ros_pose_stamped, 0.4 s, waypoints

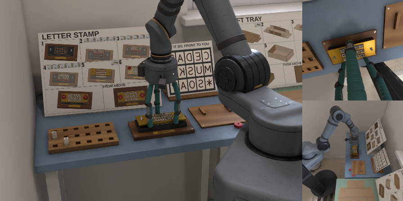R 466 -229 46, 1 0 -100, -32 -95 0, 81. Base. Camera -56 813 658, 43 -80 -43, -89 -46 -2
pose: {position: {x: 0.4660, y: -0.2290, z: 0.0464}, orientation: {x: 0.987, y: -0.163, z: 0.003, w: 0.002}}
gripper: {position: 0.0812}
base: {forward: 0.0000, left: 0.0000, turn_left: 0.000}

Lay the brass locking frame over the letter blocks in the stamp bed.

pose: {position: {x: 0.4661, y: -0.2289, z: 0.0401}, orientation: {x: 0.987, y: -0.159, z: 0.004, w: 0.002}}
gripper: {position: 0.0702}
